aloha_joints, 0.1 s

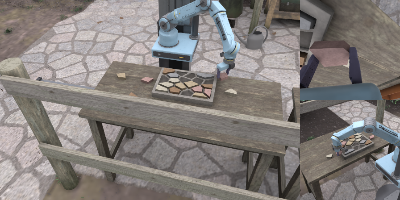R joints -68 50 -24 82 6 61 -24, 412 485 85, 0 0 -100, -71 70 0, 62. Torso joints 520. Base. Camera 1855 490 1184, -68 -26 -69, -31 95 -6
[-1.186, 0.869, -0.415, 1.439, 0.107, 1.068, -0.421, 0.86, 0.520, 0.000, 0.000, 0.000]

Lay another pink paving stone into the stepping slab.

[-1.082, 0.794, -0.312, 1.531, 0.018, 1.017, -0.788, 0.73, 0.520, 0.000, 0.000, 0.000]
